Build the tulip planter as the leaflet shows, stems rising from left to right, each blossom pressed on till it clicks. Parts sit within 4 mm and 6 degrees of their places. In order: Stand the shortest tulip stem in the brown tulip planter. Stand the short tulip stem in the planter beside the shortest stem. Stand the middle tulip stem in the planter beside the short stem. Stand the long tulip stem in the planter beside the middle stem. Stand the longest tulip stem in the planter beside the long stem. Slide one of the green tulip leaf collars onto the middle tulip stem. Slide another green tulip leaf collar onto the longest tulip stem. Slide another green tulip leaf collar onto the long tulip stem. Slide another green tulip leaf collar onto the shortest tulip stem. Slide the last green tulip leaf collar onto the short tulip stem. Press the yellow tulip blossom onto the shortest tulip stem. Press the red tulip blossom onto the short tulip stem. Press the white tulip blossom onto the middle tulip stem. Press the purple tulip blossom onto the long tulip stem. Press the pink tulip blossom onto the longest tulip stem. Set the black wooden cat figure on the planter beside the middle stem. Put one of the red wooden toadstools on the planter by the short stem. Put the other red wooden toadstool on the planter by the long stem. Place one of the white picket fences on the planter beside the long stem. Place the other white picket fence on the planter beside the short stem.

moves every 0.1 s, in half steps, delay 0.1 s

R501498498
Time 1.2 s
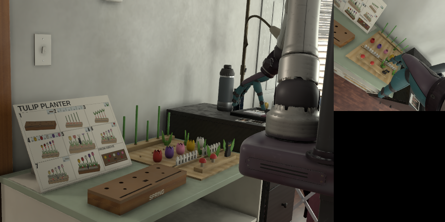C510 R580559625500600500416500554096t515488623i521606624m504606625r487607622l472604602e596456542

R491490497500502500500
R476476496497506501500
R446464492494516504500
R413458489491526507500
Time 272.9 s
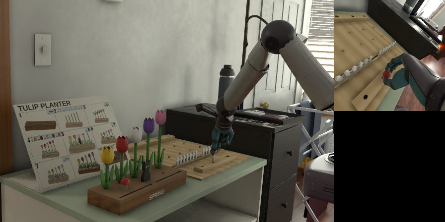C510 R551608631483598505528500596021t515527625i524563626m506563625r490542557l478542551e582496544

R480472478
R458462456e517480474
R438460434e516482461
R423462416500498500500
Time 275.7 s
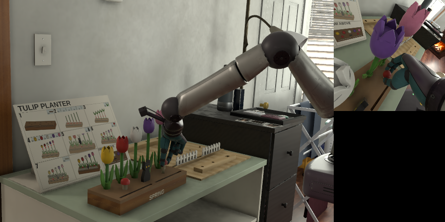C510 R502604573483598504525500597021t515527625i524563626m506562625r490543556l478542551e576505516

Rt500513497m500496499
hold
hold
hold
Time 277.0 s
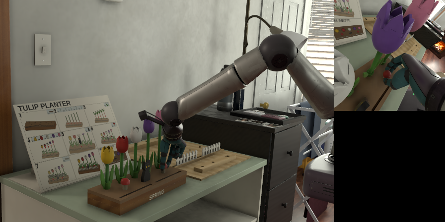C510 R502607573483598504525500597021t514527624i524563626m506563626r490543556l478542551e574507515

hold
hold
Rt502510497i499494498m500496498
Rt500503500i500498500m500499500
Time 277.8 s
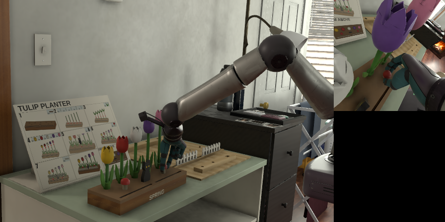C510 R502608573483598504525500597026t514525625i524566626m506565625r490543556l478542551e574507515

Rt500498500i500504500m500505500r500498506l501498505
Rt501500500l500498504
R504492501l501499506
R507476505500498500500r500500502
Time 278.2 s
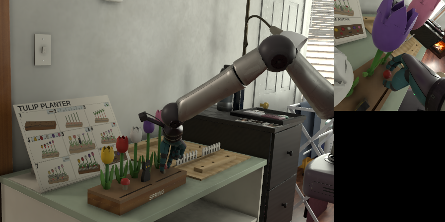C510 R502608573483598504525500597035t515522625i524572626m506572625r490541561l478540555e574507515

R519458511500494500500t500507500i500493500m500495500r500500504l501500504
R544448530499486497500t500506500e543446522
R571450552499478497500t500506500i500493500m500495500e556432532
R582462580498470495500t500505500i500496500m500495500
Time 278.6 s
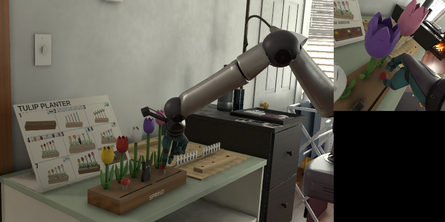C510 R508600578484599503518500598023t515528625i524565626m506567625r490540565l479539560e580499518

R582472599498464495500t500504499i499496499m500498499
R572480616498460493500t501509497i499494498m500495498r500500498l500500498
R563484624500458494500t500501500i500500499m501498500r500500501l500499500
R555486627500456494500
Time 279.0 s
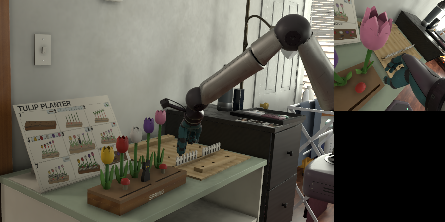C510 R520597596487599498496501600011t516535623i523560624m506562624r490540565l479539559e588490530

R552488629499456496500i500503501l500500501
R549486632499458496500
R547488631502458494500
R545490630502456494500
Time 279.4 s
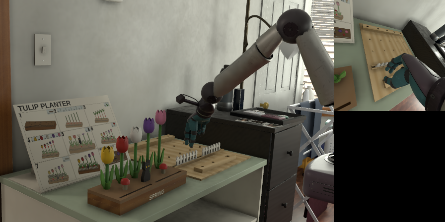C510 R528595617492600495471502596016t515531625i523563625m507562625r490540566l479539560e594487549

R547494631502456494500
R549498632502456494500
R554502631502456494500
R557510628504456495500
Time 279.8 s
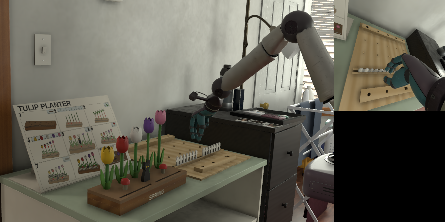C510 R536595639497600495447503585016t515531625i523563625m507562625r490541566l479539560e605488572

R559518627504456495500
R561528621503456497500
R560536614503458497500e605582630
R555542598503464497500
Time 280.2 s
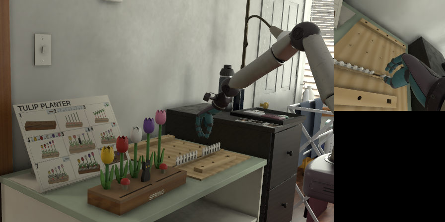C510 R544598657501600496430504571016t515531625i523563625m507562625r490541566l479539560e622498595

R544542575503472499500
R527536543
R512528519
R503518503502498501500
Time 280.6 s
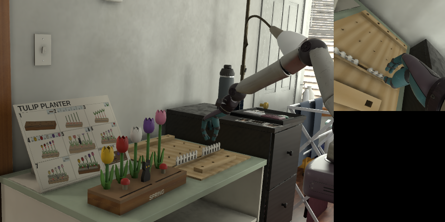C510 R551605670503600497420504560016t515531625i523563625m507562625r490541566l479539560e630508606

R501512498
hold
hold
hold
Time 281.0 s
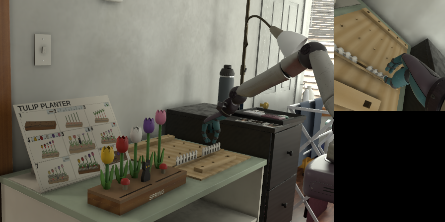C510 R551607670503600498420503559016t515531625i523563625m507562625r490541566l479539560e630509607

hold
hold
hold
R499498496
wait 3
